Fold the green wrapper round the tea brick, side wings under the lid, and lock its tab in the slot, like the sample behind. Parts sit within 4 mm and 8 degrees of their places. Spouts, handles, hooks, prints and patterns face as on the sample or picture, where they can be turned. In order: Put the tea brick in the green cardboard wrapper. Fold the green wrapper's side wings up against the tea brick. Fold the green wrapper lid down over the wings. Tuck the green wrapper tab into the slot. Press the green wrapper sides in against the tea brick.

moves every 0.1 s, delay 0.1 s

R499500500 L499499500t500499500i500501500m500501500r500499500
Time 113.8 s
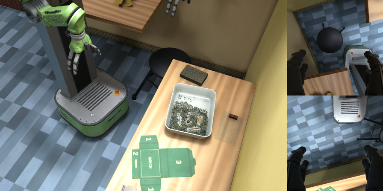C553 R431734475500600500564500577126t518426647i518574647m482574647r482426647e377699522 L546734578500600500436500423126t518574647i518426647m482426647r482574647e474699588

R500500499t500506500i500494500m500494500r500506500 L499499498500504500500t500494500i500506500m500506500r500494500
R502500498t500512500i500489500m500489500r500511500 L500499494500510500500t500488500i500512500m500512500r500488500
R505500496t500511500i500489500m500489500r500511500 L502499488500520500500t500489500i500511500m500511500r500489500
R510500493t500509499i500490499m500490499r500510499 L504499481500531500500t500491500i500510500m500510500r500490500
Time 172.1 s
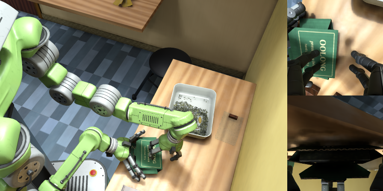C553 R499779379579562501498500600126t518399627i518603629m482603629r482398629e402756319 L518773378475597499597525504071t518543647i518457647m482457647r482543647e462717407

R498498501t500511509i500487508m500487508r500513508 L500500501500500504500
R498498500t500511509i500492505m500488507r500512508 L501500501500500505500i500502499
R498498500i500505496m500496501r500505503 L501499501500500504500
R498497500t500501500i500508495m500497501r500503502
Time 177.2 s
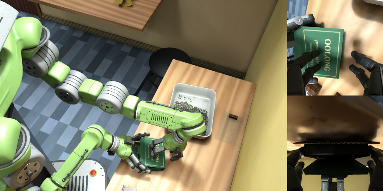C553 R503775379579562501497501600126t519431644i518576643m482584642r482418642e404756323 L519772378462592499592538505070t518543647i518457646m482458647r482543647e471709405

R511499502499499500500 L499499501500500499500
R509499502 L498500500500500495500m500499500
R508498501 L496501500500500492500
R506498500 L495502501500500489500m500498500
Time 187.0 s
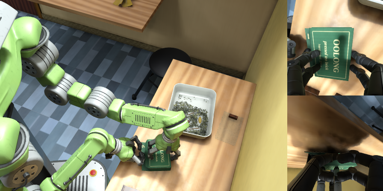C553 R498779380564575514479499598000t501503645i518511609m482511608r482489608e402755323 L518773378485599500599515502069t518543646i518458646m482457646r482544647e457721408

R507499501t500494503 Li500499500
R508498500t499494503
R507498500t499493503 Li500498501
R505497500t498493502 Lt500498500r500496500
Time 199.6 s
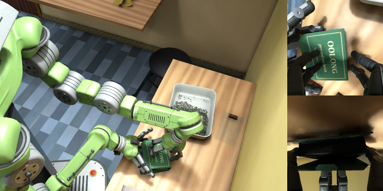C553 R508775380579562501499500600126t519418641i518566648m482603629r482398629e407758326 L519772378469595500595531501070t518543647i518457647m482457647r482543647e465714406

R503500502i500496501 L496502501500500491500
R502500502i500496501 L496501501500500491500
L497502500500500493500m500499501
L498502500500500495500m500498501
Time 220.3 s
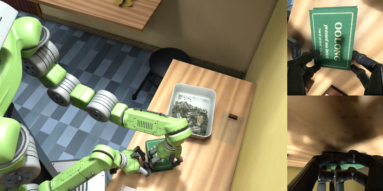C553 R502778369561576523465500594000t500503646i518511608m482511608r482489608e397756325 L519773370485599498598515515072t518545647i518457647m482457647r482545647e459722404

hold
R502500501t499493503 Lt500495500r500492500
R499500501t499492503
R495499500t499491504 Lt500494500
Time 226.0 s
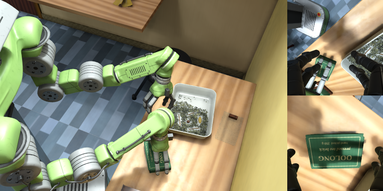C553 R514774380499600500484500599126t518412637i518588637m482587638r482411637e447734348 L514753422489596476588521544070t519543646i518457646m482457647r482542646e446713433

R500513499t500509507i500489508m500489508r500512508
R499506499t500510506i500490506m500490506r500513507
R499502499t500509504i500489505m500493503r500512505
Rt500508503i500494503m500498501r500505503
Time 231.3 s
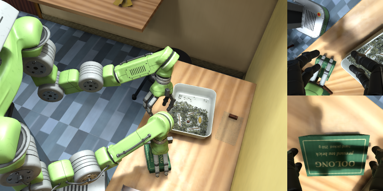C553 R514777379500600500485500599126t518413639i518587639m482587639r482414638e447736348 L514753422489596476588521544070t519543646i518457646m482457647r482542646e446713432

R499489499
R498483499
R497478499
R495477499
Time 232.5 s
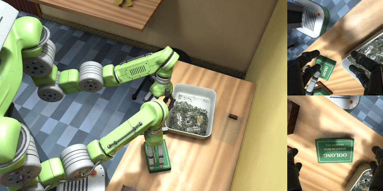C553 R508758379500600500485500599126t518413639i518587639m482587639r482414638e443723347 L514753422489596476588521544070t519543646i518457646m482457647r482542646e446713432

R499499499
R499499499e500495499
Re500496500
hold
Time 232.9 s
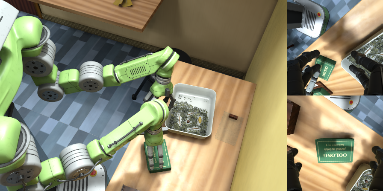C553 R508757378500600500485500599126t518413639i518587639m482587639r482414638e443721346 L514753422489596476588521544070t519543646i518457646m482457647r482542646e446713432

hold
hold
hold
hold
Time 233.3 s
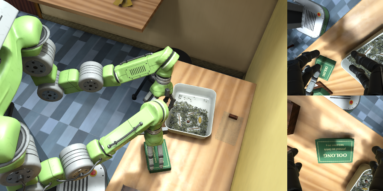C553 R508758378500600500485500599126t518413639i518587639m482587639r482414638e443722347 L514753422489596476588521544070t519543646i518457646m482457647r482542646e446713433

hold
hold
hold
hold
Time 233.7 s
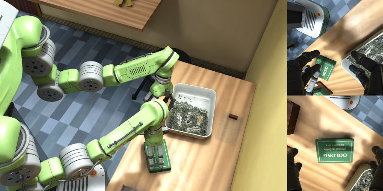C553 R508758378500600500485500599126t518413639i518587639m482587639r482414638e443722347 L514753422489596476588521544070t519543646i518457646m482457647r482542646e446713432

done
